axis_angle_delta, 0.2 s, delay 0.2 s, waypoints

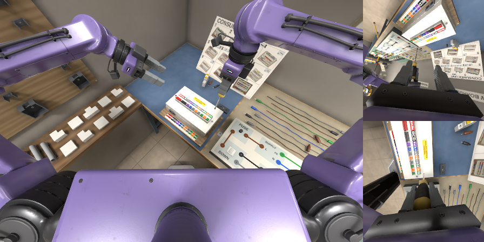R 423 -165 264, -3 2 -100, 80 -60 -4, 30. L 459 75 292, 0 -77 -64, 100 -1 0, 56. Base. Head 0 64. Camera 112 -1 618, 44 0 -90, -1 -100 0

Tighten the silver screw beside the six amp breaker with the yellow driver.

right position: -0.2 -0.8 -1.6; rotation: -0.37 -0.43 0.82 3.8; gripper: 0.0
left position: 0.0 0.0 0.0; rotation: 0.60 0.15 -0.79 0.2
base: 0.0 0.0 0.1
head: 0.4 -0.5
